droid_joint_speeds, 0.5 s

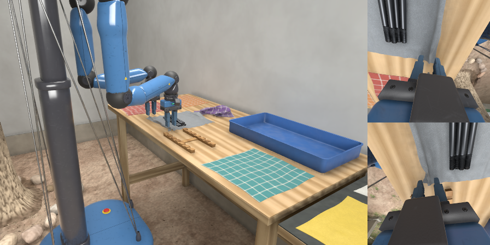R joints -21 -6 107 0 -101 -69, 375 -102 37, 0 0 -100, 100 0 0, 27. L joints -19 -7 109 -1 -101 -71, 372 115 37, 0 1 -100, -100 0 0, 27. Torso joints 735. Base. Camera -265 -1200 478, 52 79 -32, 84 -54 1

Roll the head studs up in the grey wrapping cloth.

[0.00, 0.00, -0.03, 0.00, 0.03, 0.00, 0.71, 0.00, 0.00, -0.03, 0.00, 0.03, 0.00, 0.71, 0.000, 0.000, 0.000, 0.000]
